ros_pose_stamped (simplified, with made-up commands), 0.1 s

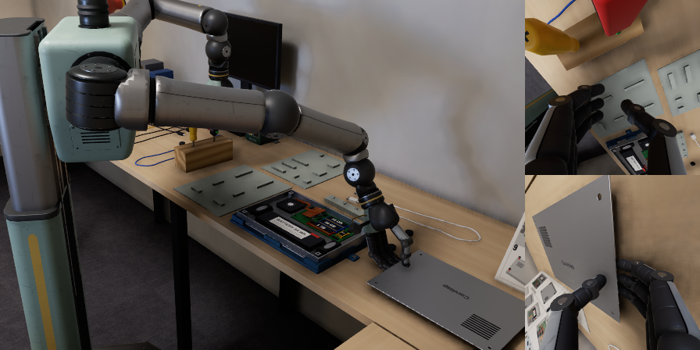R 724 -219 804, 32 -53 -79, -41 67 -62, 16, tips 0 -18 145, 23 16 146, 0 16 146, -23 16 146. L 357 378 954, 1 0 -100, 100 0 1, 24, tips 0 22 145, 23 -20 147, 0 -20 147, -23 -20 147. Base. Camera 196 -1235 1532, 17 89 -42, 98 -17 2
right_pose: {position: {x: 0.7243, y: -0.2187, z: 0.8040}, orientation: {x: -0.258, y: 0.909, z: -0.315, w: 0.088}}
right_gripper: {position: 0.0164}
right_thumb: {thumb_x: 0.0000, thumb_y: -0.0184, thumb_z: 0.1447}
right_index: {index_x: 0.0230, index_y: 0.0160, index_z: 0.1463}
right_middle: {middle_x: 0.0000, middle_y: 0.0158, middle_z: 0.1464}
right_ring: {ring_x: -0.0230, ring_y: 0.0157, ring_z: 0.1464}
left_pose: {position: {x: 0.3570, y: 0.3782, z: 0.9543}, orientation: {x: 0.707, y: 0.707, z: 0.003, w: 0.001}}
left_gripper: {position: 0.0241}
left_thumb: {thumb_x: 0.0000, thumb_y: 0.0217, thumb_z: 0.1452}
left_index: {index_x: 0.0230, index_y: -0.0203, index_z: 0.1471}
left_middle: {middle_x: 0.0000, middle_y: -0.0201, middle_z: 0.1470}
left_ring: {ring_x: -0.0230, ring_y: -0.0202, ring_z: 0.1471}
base: {forward: 0.0000, left: 0.0000, turn_left: 0.000}

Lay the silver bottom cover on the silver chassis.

right_pose: {position: {x: 0.7265, y: -0.2223, z: 0.8022}, orientation: {x: -0.258, y: 0.909, z: -0.316, w: 0.088}}
right_gripper: {position: 0.0187}
right_thumb: {thumb_x: 0.0000, thumb_y: -0.0185, thumb_z: 0.1446}
right_index: {index_x: 0.0230, index_y: 0.0161, index_z: 0.1461}
right_middle: {middle_x: 0.0000, middle_y: 0.0175, middle_z: 0.1469}
right_ring: {ring_x: -0.0230, ring_y: 0.0168, ring_z: 0.1474}
left_pose: {position: {x: 0.3575, y: 0.3782, z: 0.9541}, orientation: {x: 0.707, y: 0.707, z: 0.003, w: 0.001}}
left_gripper: {position: 0.0240}
left_thumb: {thumb_x: 0.0000, thumb_y: 0.0219, thumb_z: 0.1455}
left_index: {index_x: 0.0230, index_y: -0.0206, index_z: 0.1473}
left_middle: {middle_x: 0.0000, middle_y: -0.0209, middle_z: 0.1467}
left_ring: {ring_x: -0.0230, ring_y: -0.0205, ring_z: 0.1475}
base: {forward: -0.0001, left: -0.0001, turn_left: 0.000}
